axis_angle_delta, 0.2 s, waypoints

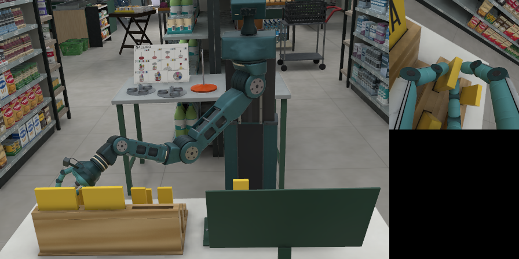R 495 -600 1012, 9 -81 -57, -99 -11 0, 23, tips 0 -19 152, 17 10 152, -18 10 153. Base. Camera 1604 69 1696, -91 -17 -37, -16 99 -5

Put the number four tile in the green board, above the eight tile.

position: 0.0 0.0 -0.2; gripper: 0.1; thumb: 0.0 1.1 -0.6; index: -1.4 -0.8 -0.8; middle: 1.4 -0.8 -0.8
base: 0.0 0.0 0.0
